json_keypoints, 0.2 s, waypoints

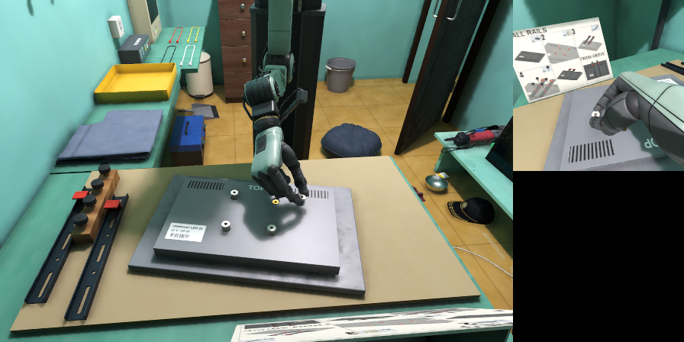R 585 125 96, 22 63 -74, 94 -33 0, 4, tips 19 39 148, 22 69 150, 8 54 76, -14 52 67. Base. Camera 1128 142 595, -76 -16 -62, -20 98 -1
{"arm": {"points": [558.7, 48.7, 185.1, 574.1, 128.6, 96.1, 596.4, 120.8, 96.1], "thumb": [19.5, 38.9, 148.4], "index": [21.6, 69.1, 150.2], "middle": [8.3, 54.1, 76.2], "ring": [-13.9, 51.6, 66.9]}, "base": [0.0, 0.0, 0.000]}

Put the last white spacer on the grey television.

{"arm": {"points": [531.4, -28.4, 178.5, 551.9, 49.7, 89.2, 570.5, 42.4, 89.3], "thumb": [20.6, 51.4, 145.2], "index": [23.6, 57.4, 146.2], "middle": [8.3, 53.2, 76.6], "ring": [-13.9, 51.6, 66.8]}, "base": [-0.3, 0.0, -0.001]}
